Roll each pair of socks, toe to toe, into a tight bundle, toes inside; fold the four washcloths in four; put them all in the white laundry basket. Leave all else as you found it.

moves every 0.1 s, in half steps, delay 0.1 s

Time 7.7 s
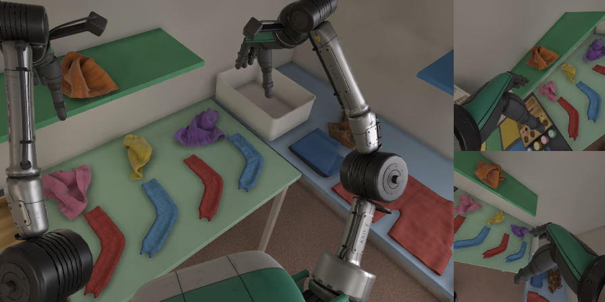C546 R525606407501600500453500589096t515488623i521606624m504606625r487607622l472604602e581620354 L426605380499600500548501412096t515512623i521394624m504394625r487393622l472396602e447616300

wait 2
R494498500500500506500
R487498498498498513500
R482496498495496521500
R475494496492496529500
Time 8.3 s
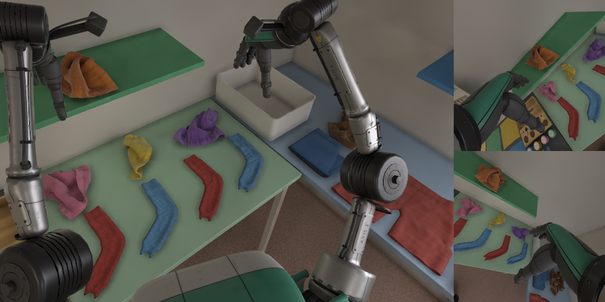C546 R523605407496600500453498588096t515488623i521606624m504606625r487607622l472604602e581621354 L426605380500600500548501412096t515512623i521394624m504394625r487393622l472396602e447616300

R468488495489496538500
R465480492484496548500
R466470488480496557500
R474456484475496564500e521538516
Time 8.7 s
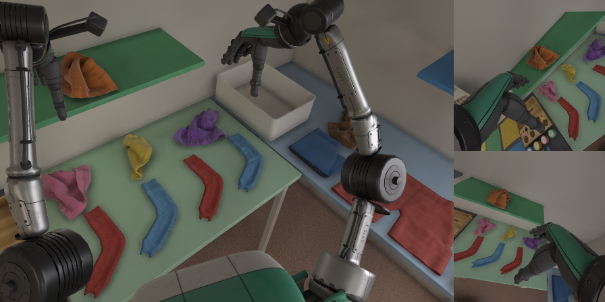C546 R515603406470595491451493587096t515488623i521606624m504606625r487607622l472604602e584625356 L426605381500600500548501412096t515512623i521394624m504394625r487393622l472396602e447616300

R485440478471496571500e522544518 L501498499
R499424476463496578500e528546515 Le497500500
R521408472455492583500e532548511
R534400471446488586500e532550508
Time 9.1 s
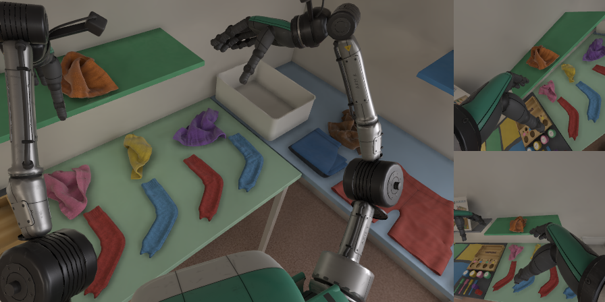C546 R510589401428564471454488588096t515488623i521606624m504606625r487607622l472604602e588633359 L426605380500600500548501412096t515512623i521394624m504394625r487393622l472396602e448615299

R515418475441484580500
R474454484437480564500
R437486491433474551500
R421506497426472547500e498548515
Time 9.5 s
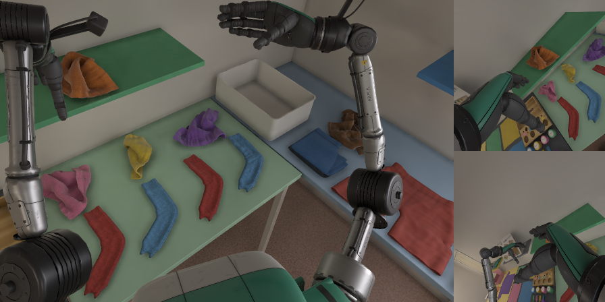C546 R511570395414500449449498586096t515488623i521606624m504606625r487607622l472604602e593644362 L426605380499600501548501412096t515512623i521394624m504394625r487393622l472396602e447616300

R425522504418472544500e501548513
R436534516409472541500e501550510
R445550529401472540500e501552510
R450570544394472539500e503552506
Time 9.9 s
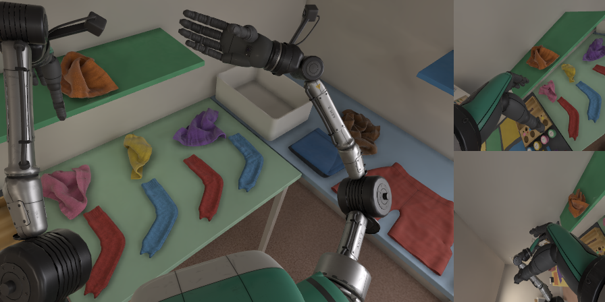C546 R497571396434442451429525566096t515488623i521606624m504606625r487607622l472604602e593654365 L426605380500600500548501412096t515512623i521394624m504394625r487393622l472396602e447616299

R453594555387476534500e503552503
R455618561381480531500e506550500
R458646558379484528500
R463678551376490523500
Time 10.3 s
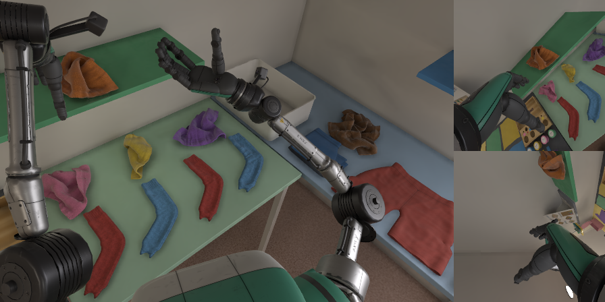C546 R488589408459409508411541521096t515488623i521606624m504606625r487607622l472604602e594665366 L426605381500600500548501412096t515512623i521394624m504394625r487393622l472396602e448616299

R470702536375496518500
R480724513375502515500
R490738490377510508500
R513732482378520507500
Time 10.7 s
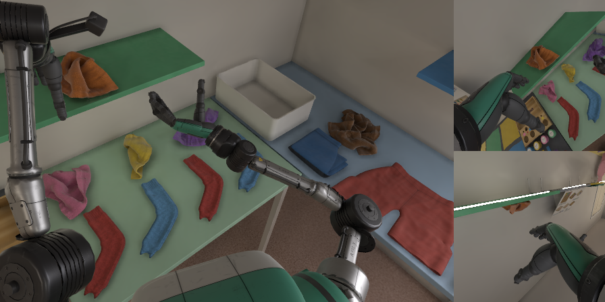C546 R481633419469446579406528483096t515488623i521606624m504606625r487607622l472604602e596676364 L426605380500600500548501412096t515512623i521394624m504394625r487393622l472396602e448615299

R541698500384530507500e508536488
R563652523394538509500e503534489 Le493504501
R570620528402538509500e500528492
R566604515411536510500e500524492 Le496502501
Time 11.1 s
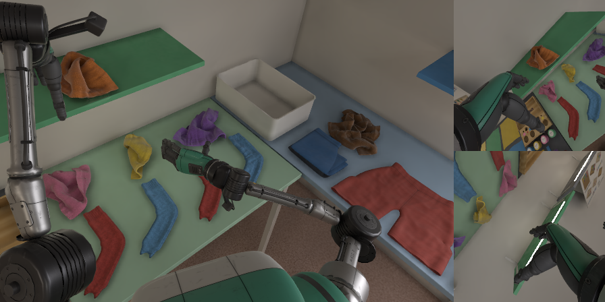C546 R489679420489524596401507487096t515488623i521606624m504606625r487607622l472604602e598684361 L426605380500600501548501412096t515512623i521394624m504394625r487393622l472396602e448616299

R558594495418532508500e500522492
R552580479422528507500e500520492
R546566468428526505500e502518493
R539552463435522503500e502518493 Le500500500
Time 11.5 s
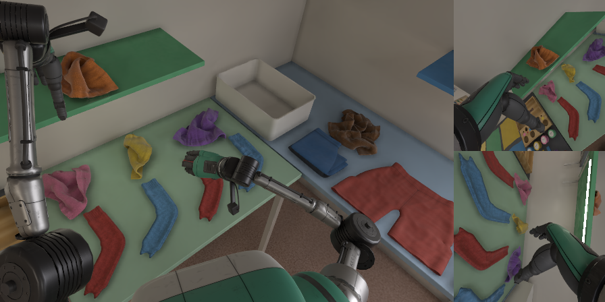C546 R503702419506577564400500509096t515488623i521606624m504606625r487607622l472604602e599688359 L426605380499600501548501412096t515512623i521394624m504394625r487393622l472396602e447616300

R531536463443516507500e502516493
R524520467450512508500e502514493 Le496502501
R515508472459510508500e499512496
R508498479466508510500e497510497
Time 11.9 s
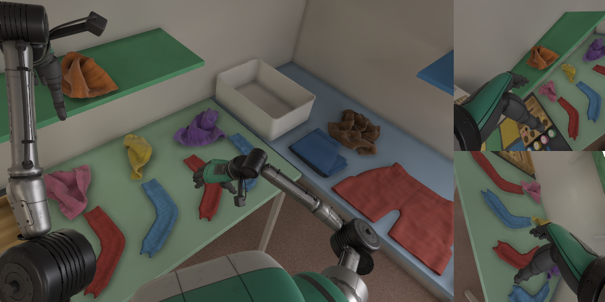C546 R511711410508597524402503521096t515488623i521606624m504606625r487607622l472604602e599692357 L426605380500600500548501412096t515512623i521394624m504394625r487393622l472396602e448616299

R505494482474504510500e497508497
R505492487481502509500e500506497
R503494492487502507500
R502496496491502503500
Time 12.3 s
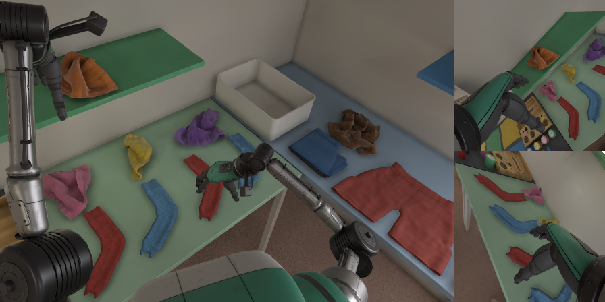C546 R512711405501600504403500525096t515488623i521606624m504606625r487607622l472604602e599693356 L426605380500600500548501412096t515512623i521394624m504394625r487393622l472396602e448616300

hold
hold
hold
B502498503
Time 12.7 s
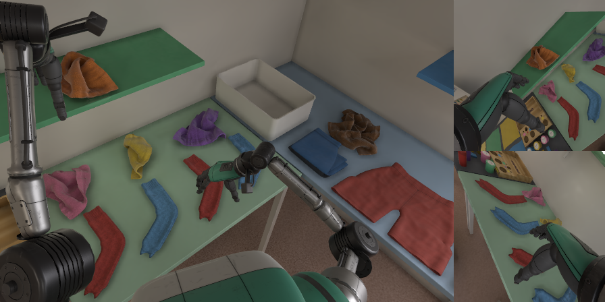C546 R512711405500600500403500526096t515488623i521606624m504606625r487607622l472604602e599694356 L426605380500600500548501412096t515512623i521394624m504394625r487393622l472396602e448616299

B508492511
B517484524
B525477536
B530472543
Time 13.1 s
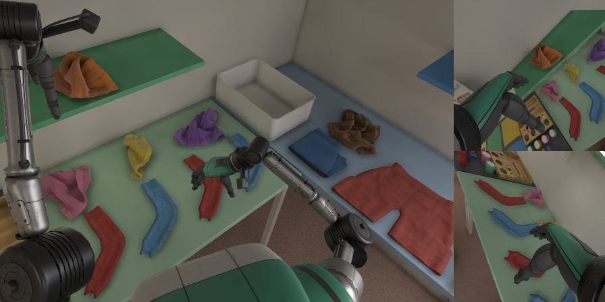C546 R507710409500600500402500521096t515488623i521606624m504606625r487607622l472604602e597694363 L422604380499600501552501414096t515512623i521394624m504394625r487393622l472396602e448616302

B532470545
B530472542
B525477535
B517484525
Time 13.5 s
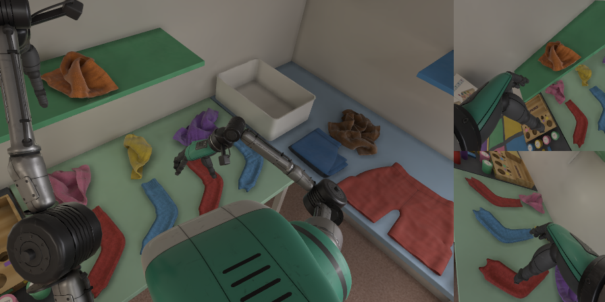C546 R492711426500600499400500508096t515488623i521606624m504606625r487607622l472604602e587694390 L412606388499600500562500422096t515512623i521394624m504394625r487393622l472396602e448616310

B507493512
hold
hold
hold
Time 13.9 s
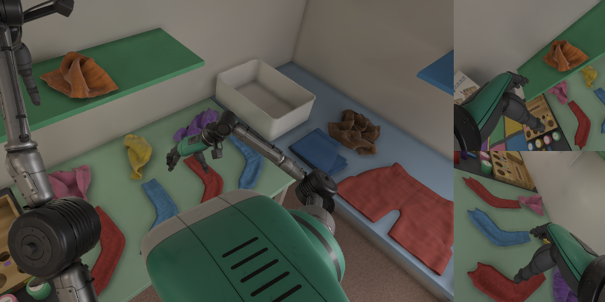C546 R488711428500600500400500505096t515488623i521606624m504606625r487607622l472604602e583694399 L409605387500600500565500424096t515512623i521394624m504394625r487393622l472396602e447616312

hold
hold
hold
hold
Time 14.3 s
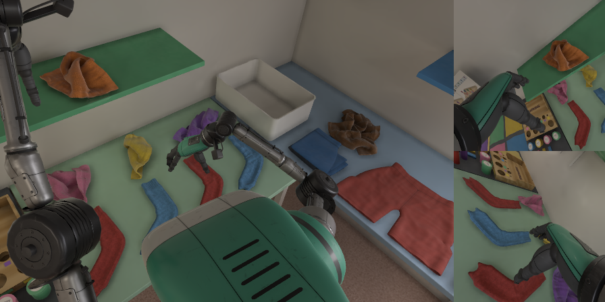C546 R488711429500600500400500505096t515488623i521606624m504606625r487607622l472604602e583694399 L409605387499600500565500424096t515512623i521394624m504394625r487393622l472396602e447616312

hold
R493500496500498500500m500499500r500499500 L502506496500498500500r500501500
R485504492 L502522493e411550495
R479506492500496500500 L499534490500496500500e411552490
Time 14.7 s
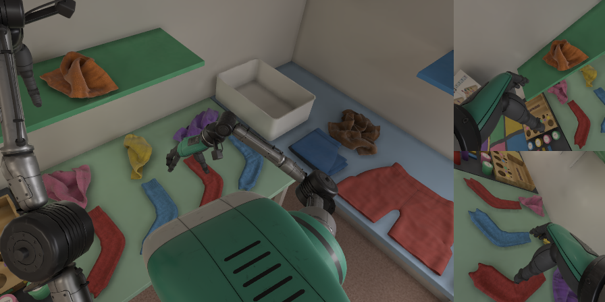C546 R487711428500600500400500504096t515488623i521606624m504606625r488606622l472604602e582694399 L410606387499600501565501424096t515512623i521394624m504394625r487394622l472396602e444617312

R479502492 L500534486499496499500e438538487
R483502491500496500500 L503530486499496499500e455528487
R482502489500496500500t500501500l500499501 L508532485500496500500t500499500i500501500l500501500e454528483
R467506485500494500500t500505501i500497501m500498500 L509552481500492500500t500494502i500503501m500502500e442536470
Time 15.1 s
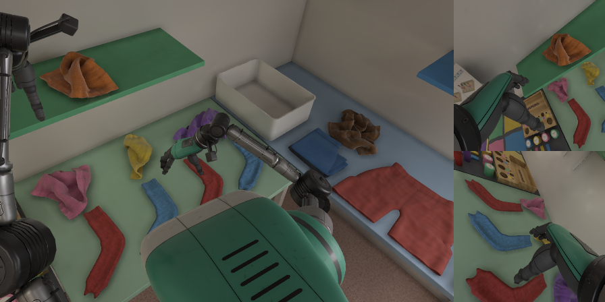C546 R483712426500600500400500501096t515488623i521606624m504606625r488606622l472604602e579695400 L410613384499600500568501426096t515512623i521394624m504394625r487394622l472396602e429626310

R453510479500492500500t500502501i500498501r500499500 L508574473500490497500t500499500i500501500r500501500e432538454
R444510475500490500500m500499500 L507584469500490497500m500501500l500502501e434534438
R444510475500490500500m500499500r500498500l500499500 L507584466499488499500m500501500e447524437
R447508476501488501500r500499500 L511582468499488499500t500501500e460512439
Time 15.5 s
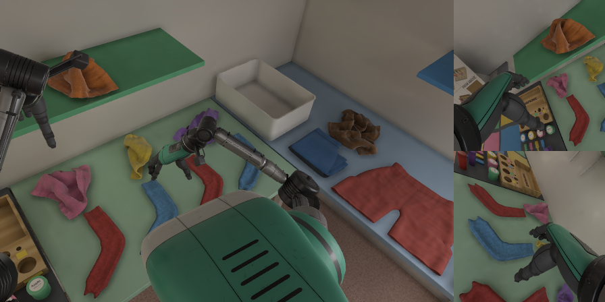C546 R473714422501600500400501495096t515490624i521603625m504604625r488605622l472603603e571698401 L412629379499600501573501431096t515510623i521396625m504395625r488395622l472398603e415634300

R450510476501488501500t500501500i500499500m500499500r500499500l500499501 L512582469499488499500t500499501i500501501r500501500l501501501e465512437
R447510476501490501500i500500499m500499500 L512582469499490499500e469520447
R447510476500490500500i500500499m500498500r500499500 L510584469499490499500m500501500r500501500l500501501e473530462
R447510476500490500500m500499500r500499500 L508584471499488499500l499499500e474538467
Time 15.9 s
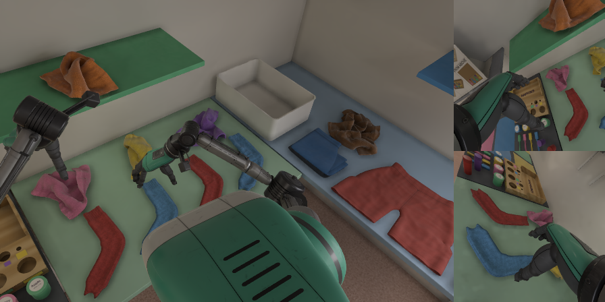C546 R461716416500600500401500487094t515491624i521599626m504603625r488603622l472602604e560700402 L415647372499600500578501438096t515510624i521397625m504396625r488396622l473399604e408638287

R446510477501490501500t500501501i500503499m500499500r500498500 L508582471500488500500i500501500m500501500r500501500e478536471
R447512476501490501500m500499500l500499500 L510582469500488500500t500499500m500501500e481536474
R447510476500490503500t500502501m500498500l500499501 L511580471499488499500i500501500m500501500r500501500e482534475
R448512477500490500500t500505501i500505499m500499500r500499500 L511582471499488499500m500501500e487534477
